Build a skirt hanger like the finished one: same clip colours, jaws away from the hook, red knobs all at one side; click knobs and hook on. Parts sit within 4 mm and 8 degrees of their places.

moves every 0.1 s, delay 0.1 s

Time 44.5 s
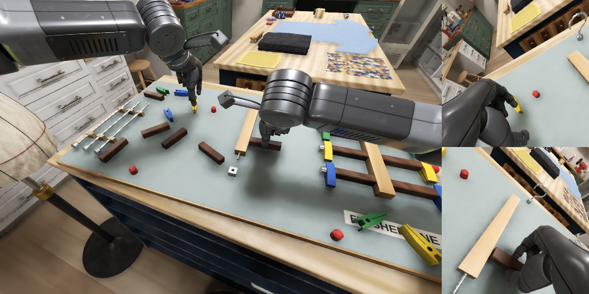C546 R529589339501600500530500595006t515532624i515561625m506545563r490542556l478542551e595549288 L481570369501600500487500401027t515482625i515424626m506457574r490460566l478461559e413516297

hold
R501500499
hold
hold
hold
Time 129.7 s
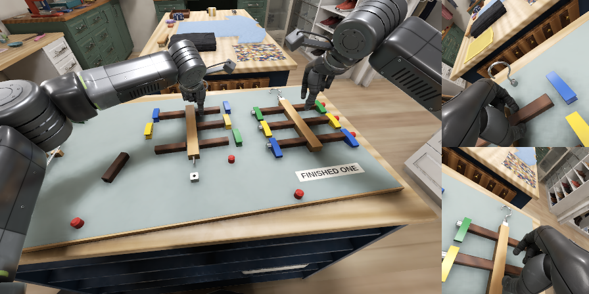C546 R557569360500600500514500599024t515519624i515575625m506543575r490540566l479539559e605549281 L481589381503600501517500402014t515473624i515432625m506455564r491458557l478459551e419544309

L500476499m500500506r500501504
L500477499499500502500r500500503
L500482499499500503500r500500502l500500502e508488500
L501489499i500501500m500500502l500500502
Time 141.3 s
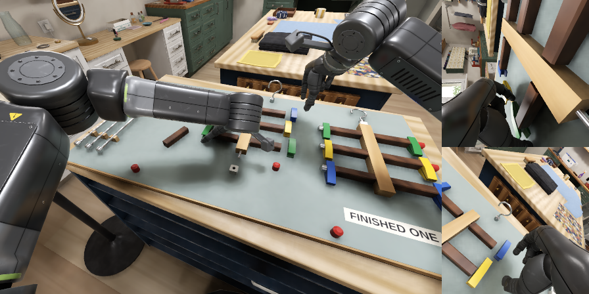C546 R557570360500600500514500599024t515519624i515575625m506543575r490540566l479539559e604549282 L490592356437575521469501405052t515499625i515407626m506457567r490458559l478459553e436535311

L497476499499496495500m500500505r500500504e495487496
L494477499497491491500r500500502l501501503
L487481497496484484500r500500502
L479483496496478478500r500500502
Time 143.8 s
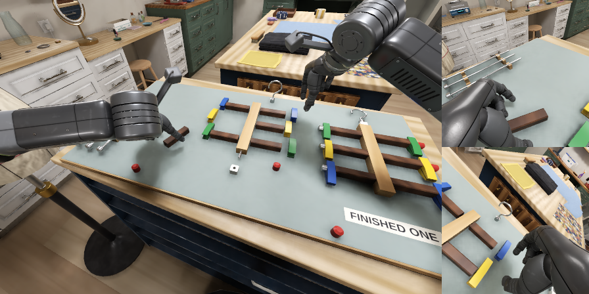C546 R557570360500600500514500599024t515519624i515575625m506543575r490540566l479539559e605549282 L462586348531587539579500438048t515497625i515410626m506457574r490460566l479461560e391548294

L505514505t500496500i500504500
L504509503t500496500i500504500
L502503501t500496500i500504500
Lt500496500i500504500
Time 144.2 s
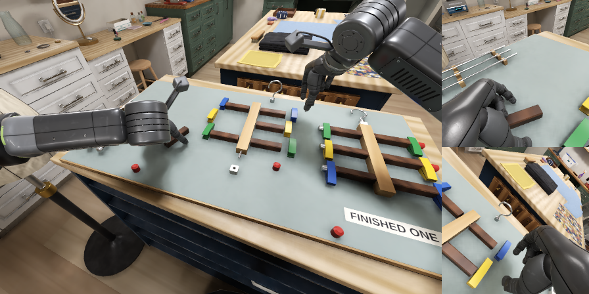C546 R557570360500600500514500599024t515519624i515575625m506543575r490540566l479539559e605549282 L464591350531587539579500438042t515492625i515415626m506457574r490460566l479461560e393550296

Li500504500
L500499499t500497500i499504500
Lt500497500i500504500
Lt500497500i500505500
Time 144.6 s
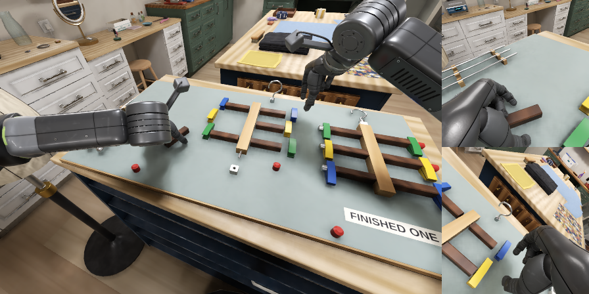C546 R557570360500600500514500599024t515519624i515575625m506543575r490540566l479539559e605549282 L464591350531587539579500438035t515489625i515420626m506457574r490460566l479461560e394551296

Lt500496500i500505500
Lt500496500i500506500
Lt500496500i500506500
Lt500496500i500506500
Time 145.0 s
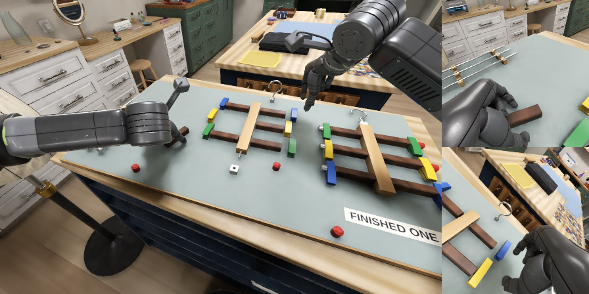C546 R557570360500600500514500599024t515519624i515575625m506543575r490540566l479539559e605549282 L464591350531587539579500438028t515484625i515426626m506457574r490460566l479461560e394551296

L501499499t500496500i500506500
Lt500495500i500506500
Lt500495500i500506500
Lt500495500i500506500
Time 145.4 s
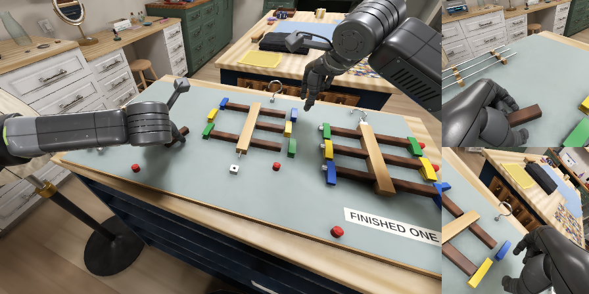C546 R557570360500600500514500599024t515519624i515575625m506543575r490540566l479539559e605549282 L465591350531587539579500438019t515479625i515433626m506457574r490460566l479461560e394551296

Lt500495500i500506500
Lt500495500i500507500
Lt500495500i501507500
Lt500494500i501507500
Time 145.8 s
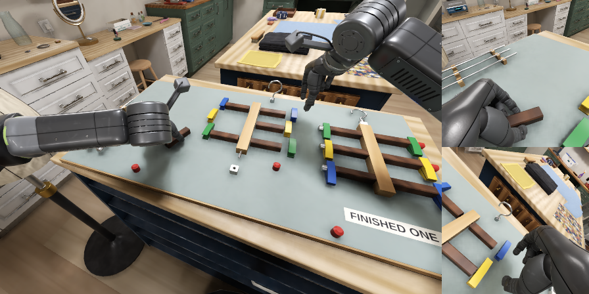C546 R557570360500600500514500599024t515519624i515575625m506543575r490540566l479539559e605549282 L465591350531587539579500438010t515474625i515440626m506457574r490460566l479461560e394551296

Lt500496499i501505498
Lt501489497i502511495m500500498r500500498l500499498
L500499499t501483495i503517493m500500497r500500497l501500497
Lt502481494i503517493m500500497l501500497
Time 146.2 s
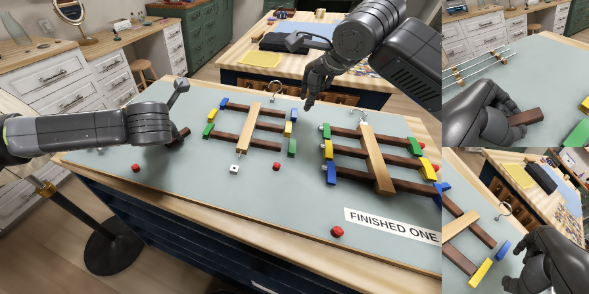C546 R557570360500600500514500599024t515519624i515575625m506543575r490540566l479539559e605549282 L465591350531587539579500438008t515473625i516443625m506457573r490460565l479461558e394551296

Li503518493m500500497r500500497l501499497
L500497499m500500497r500500497l501500497
L500489499m500500497l500500498
L501480499500501499500m500500497r500500497l500500498
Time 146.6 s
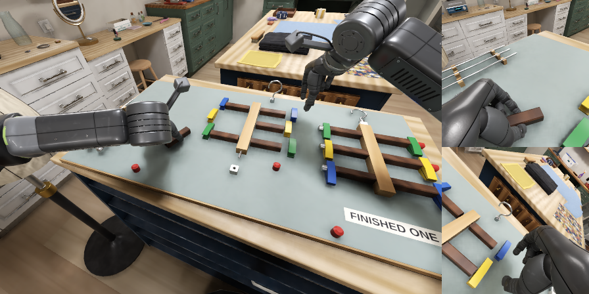C546 R557570360500600500514500599024t515519624i515575625m506543575r490540566l479539559e605549282 L465591350531587539579500438007t515472624i517443626m506457570r490460561l479461555e394551296

L505477502500507499500
L511479507500515500500m500500497r500499497l500499498e497490496
L523483515500525500500e497493497
L535486521500533500500m500500497e502496501
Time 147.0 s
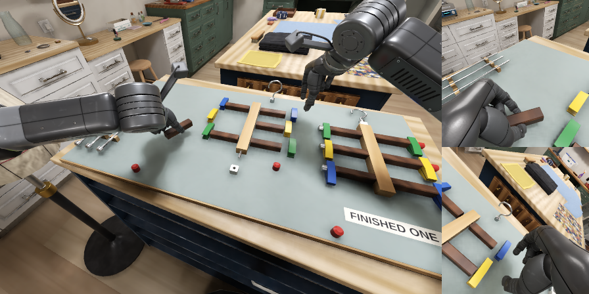C546 R557570360500600500514500599024t515519624i515575625m506543575r490540566l479539559e605549282 L468583352536587535570500429007t515472624i517443626m507456566r490459558l479460553e393548295

L543490525500537500500r499499499l500499499e507501506
L546494527500538500500e514503511
L547497528500538499500m500499498l500499499e518505514
L546500528501538499500t503482495r500499499e524506517
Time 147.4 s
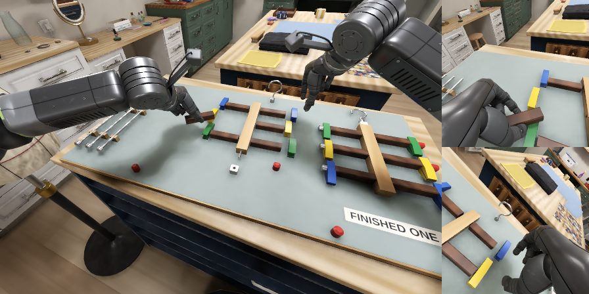C546 R557570360500600500514500599024t515519624i515575625m506543575r490540566l479539559e605549282 L484580361547587513529499404007t515472624i517443626m507456564r490458557l478459551e395547297

L543503526501536499500
L538506522501532499500
L528509516501526499500
L518511510501519499500
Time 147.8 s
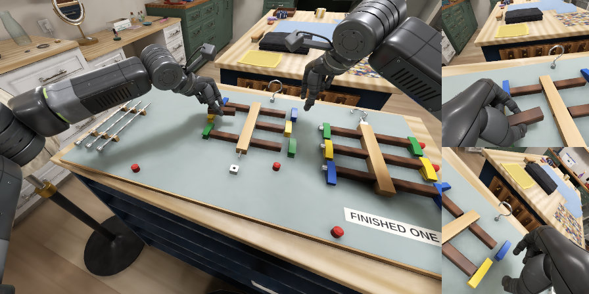C546 R557570360500600500514500599024t515519624i515575625m506543575r490540566l479539559e604549282 L500581370549587491483499401008t516472624i517443626m507455563r490458556l478459551e405549304

L509508504501511499500
hold
hold
hold
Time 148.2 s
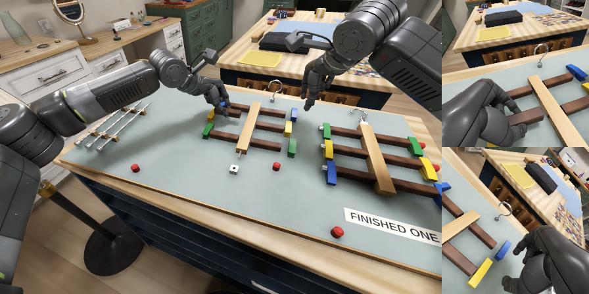C546 R557570360500600500514500599024t515519624i515575625m506543575r490540566l479539559e605549281 L503584371548586485470500405008t516472624i517443626m507455563r490458556l478459551e410553306

hold
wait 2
L499500499
hold
hold
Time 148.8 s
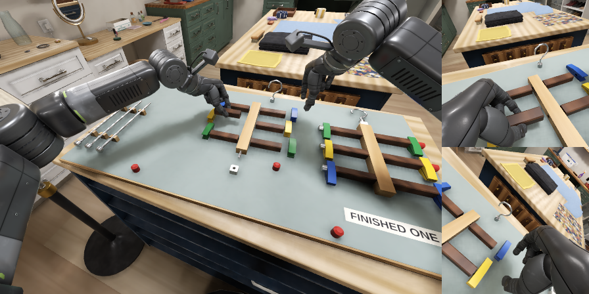C546 R557570360500600500514500599024t515519624i515575625m506543575r490540566l479539559e605549282 L503584371548586485470500405008t516472624i517443626m507455563r490458556l478459551e410553306

hold
L500505498500500501500
L500510498
L500514498
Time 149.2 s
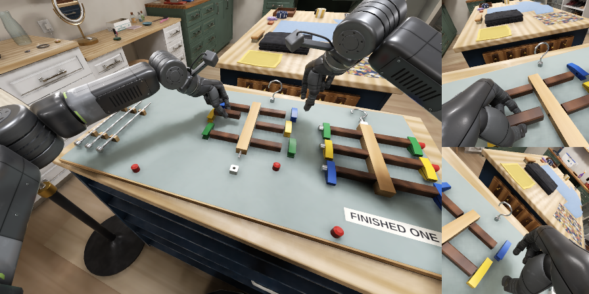C546 R557570360500600500514500599024t515519624i515575625m506543575r490540566l479539559e605549282 L503586371547587485470500405008t516472624i517443626m507455563r490458556l478459551e410554306

L500511499500499500500
L500508499
L500505499
hold
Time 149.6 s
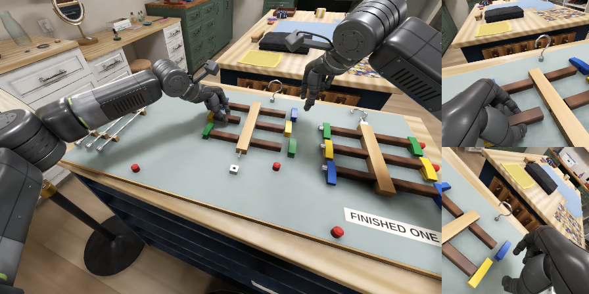C546 R557570360500600500514500599024t515519624i515575625m506543575r490540566l479539559e605549282 L503590371547587485471499404008t516472624i517443626m507455563r490458556l478459551e410556306

hold
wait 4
L500497498
hold
hold
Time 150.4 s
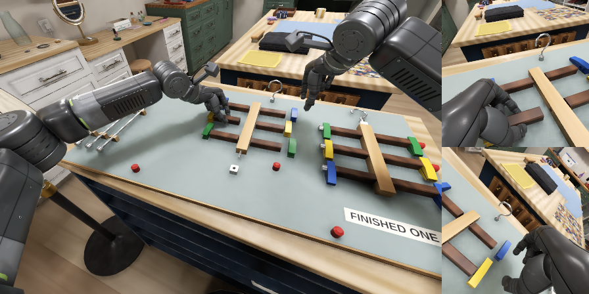C546 R557570360500600500514500599024t515519624i515575625m506543575r490540566l479539559e605549282 L503591371547587485471499404008t516472624i517443626m507455563r490458556l478459551e410556306

hold
Lt503486496i502513495
L500499499500500501500t501495499i501505499
L500499499500500502500t500501500i500499500
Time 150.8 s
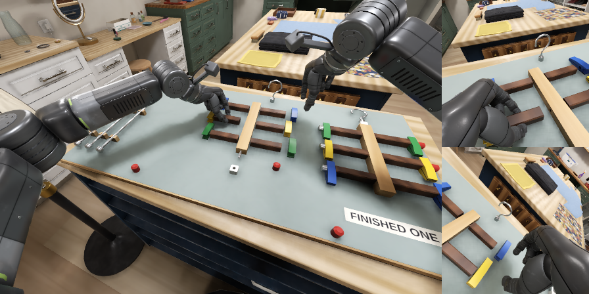C546 R557570360500600500514500599024t515519624i515575625m506543575r490540566l479539559e605549282 L503591371547587485471499404008t516472624i517442626m507455563r490458556l478459551e410556306

L501499499501500502500t499501500
L501499499501500502500t499502500i499499500
L500497499t500502500i500498500
L500491499t500505500i499493500m500500502r500501501l500501501e502492501
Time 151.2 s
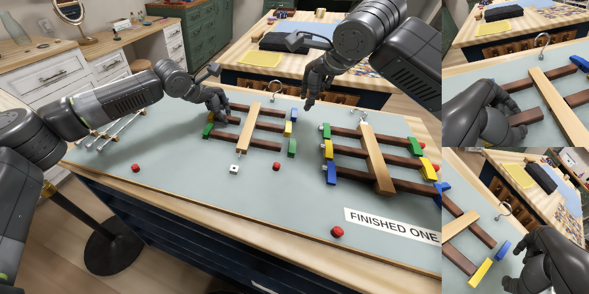C546 R557570360500600500514500599024t515519624i515575625m506543575r490540566l479539559e605549282 L503591371545588486471499404012t516474624i516440626m507455563r490458556l478459551e411555306

L499484499t500510500i499486499r500503503l501502503
L500477499t500508500m500500505r500502506l501502505
L499474499500500499500t499503500m500502508l500501503
L500476499499500498500t500499500m500502508r500500503l500500502
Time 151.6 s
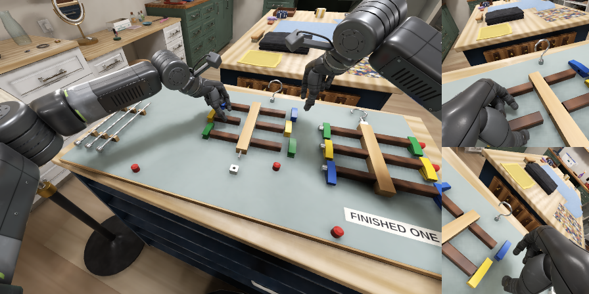C546 R557570360500600500514500599024t515519624i515575625m506543575r490540566l479539559e605549282 L503585371545588486471499404026t515483625i515428625m507456566r490460561l479461555e411552307

L499482499499500497500m500500506r500500502l500500502
L499489499r500500502
Lt500499500r500500502
L500498499r500500502l501500502
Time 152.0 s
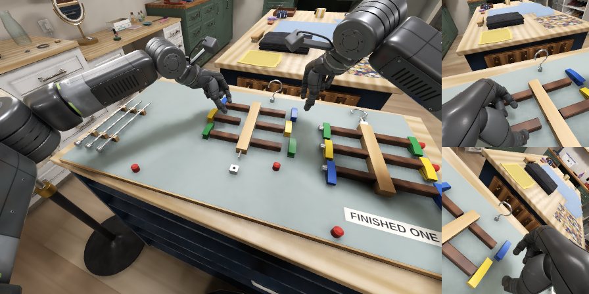C546 R557570360500600500514500599024t515519624i515575625m506543575r490540566l479539559e605549282 L503579371547587485471499404025t515481625i515426625m507456574r490460563l478461557e411550306

Lr500500502
hold
Ll500500501
Li500499500
Lt500503500i500495501
Lt499513502i499485502
Lt500523500i500476500
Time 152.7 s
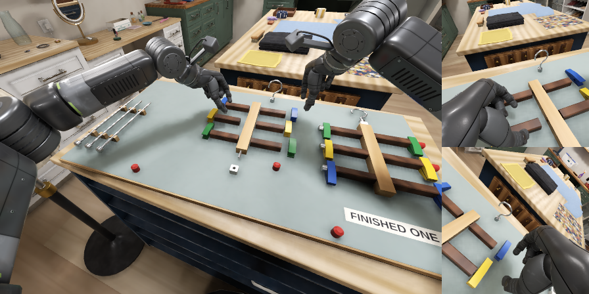C546 R557570360500600500514500599024t515519624i515575625m506543575r490540566l479539559e605549282 L503579371547587485471499404028t515482625i515423626m507456574r490460566l479461559e411550306

Lt500527498i500475497
hold
hold
hold
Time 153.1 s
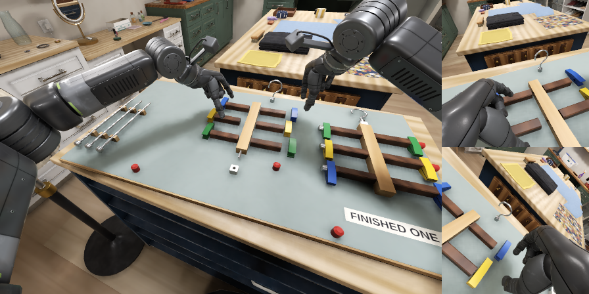C546 R557570360500600500514500599024t515519624i515575625m506543575r490540566l479539559e605549282 L503579371547587485471499404069t515510624i515396624m507456574r490460566l479461559e411550306

Lt500501500
hold
R499498499500499499500t500503500i500498500 L499498499t500493501i500509502
R496495498500495497500t500509500i500492500 L495495498501495501500t500488501i500515502
R490492497500490493500t500512500i500489500 L488491496501490503500t500486501i500517496
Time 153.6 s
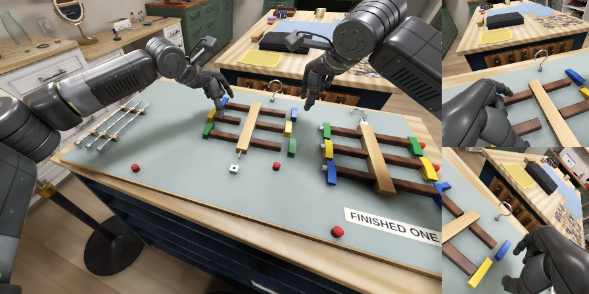C546 R557569360501600500513500599023t515521624i515574625m506543575r490540566l479539559e604549282 L503579371547587485471499404066t515509624i515400625m507456574r490460566l479461559e411550306

R477494494500481488500t500511500i500488500 L475490493501483506500i500512491
R465499491501474483500t500503499i500497499 L462493490501477508500t500495499i501511484
R456506489502469480500t500508498i501492498m500500498r500501498l500501498 L448496489500472510500t500499498i501510487e474483483
R454509488504469480500t500502500i500498500m500501500r500500501l500501500 L440499488499469511500t500495494i501511492e475483482
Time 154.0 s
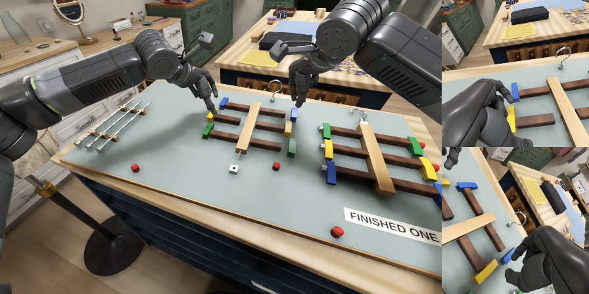C546 R548568358518598503486499599006t515531624i515563625m506543574r490540566l479539559e601547284 L492576369542591498496500400044t515497625i516420613m507456574r490460566l479461559e405545303

R453513487507469481500t500504499i500495499m500500499r500501500 L436500488498468511500t500490486i501510497e478486483
R454516486509469482500t501508498i501491498m500500497r500500498l500500498 L436503487497468511500t501489483i501506499e481492485
R455519485511468483500t500499500i500501500m500500501r500500501l500500501 L436504487496468511500t501490487i501505500e485492487
R457520486512468484500t500503499i500498499m499500500r500500499l501500500 L436505488495468510500t501491494i501504500
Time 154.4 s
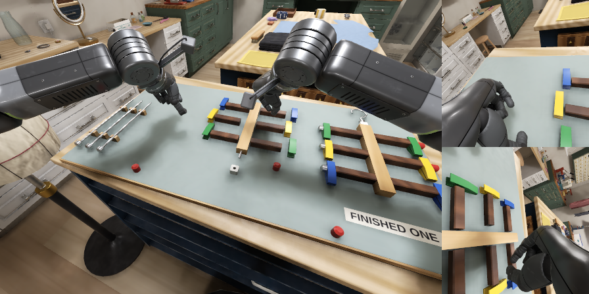C546 R531574354537590524447500585000t516539622i517554623m507543572r490541564l478540558e595547288 L467577365528596510537499407027t516485610i517430608m507456574r490460566l479461559e396541296

R461521487513470486500t499494502i499506502m500500502r500500502l501500502 L436507489494469510500t501490498
R466522488513473488500t500502500i500498500m500500499r500500499l501500500e497510502 L436508489492469509500t500496500i500501500
R476520490511478492500t501508498i501492498m500500497r500500497l500500498 L440509490491470508500t500499499i500504499m500500499r500500499l500500499
R486517493508484495500t500498501i500502501m500500501r500500501l500500501 L445510490491471507500t500501500i500501500m500500501r500500501l500500501
